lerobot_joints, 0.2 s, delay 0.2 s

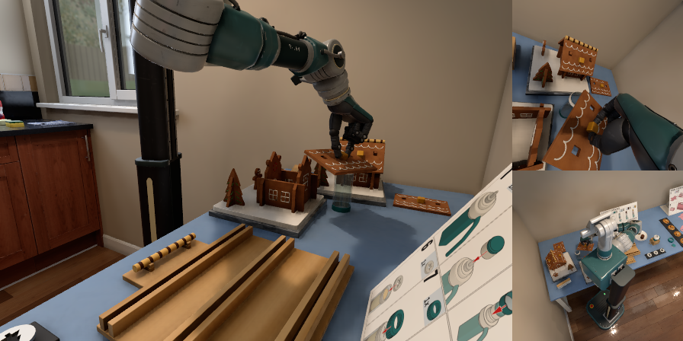R joints 29 62 -53 124 46 -54 21, 435 -141 182, -1 -1 -100, 80 59 -1, 7, tips 15 31 124, 16 61 126, 7 45 63, -10 43 56, -22 41 51. Torso joints 844. Base. Camera 303 -831 308, -11 96 -25, 99 12 2
{"j1.pos": 29.3, "j2.pos": 61.6, "j3.pos": -52.5, "j4.pos": 124.0, "j5.pos": 46.4, "j6.pos": -54.3, "j7.pos": 21.3, "grip.pos": 7, "thumb_x.pos": 15.3, "thumb_y.pos": 31.3, "thumb_z.pos": 123.9, "index_x.pos": 16.2, "index_y.pos": 61.4, "index_z.pos": 125.5, "middle_x.pos": 6.8, "middle_y.pos": 44.7, "middle_z.pos": 62.7, "ring_x.pos": -10.0, "ring_y.pos": 42.5, "ring_z.pos": 56.0, "little_x.pos": -21.8, "little_y.pos": 41.4, "little_z.pos": 50.8, "t1.pos": 844.4, "forward.pos": 0.0, "left.pos": 0.0, "turn_left.pos": 0.0}

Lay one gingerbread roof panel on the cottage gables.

{"j1.pos": 40.8, "j2.pos": 57.6, "j3.pos": -56.2, "j4.pos": 115.7, "j5.pos": 82.7, "j6.pos": -58.9, "j7.pos": -19.4, "grip.pos": 0, "thumb_x.pos": 16.3, "thumb_y.pos": 41.4, "thumb_z.pos": 120.9, "index_x.pos": 17.6, "index_y.pos": 50.6, "index_z.pos": 122.2, "middle_x.pos": 6.8, "middle_y.pos": 44.8, "middle_z.pos": 62.6, "ring_x.pos": -10.1, "ring_y.pos": 42.9, "ring_z.pos": 55.8, "little_x.pos": -21.4, "little_y.pos": 41.5, "little_z.pos": 50.7, "t1.pos": 844.4, "forward.pos": -0.2, "left.pos": 0.0, "turn_left.pos": 0.0}
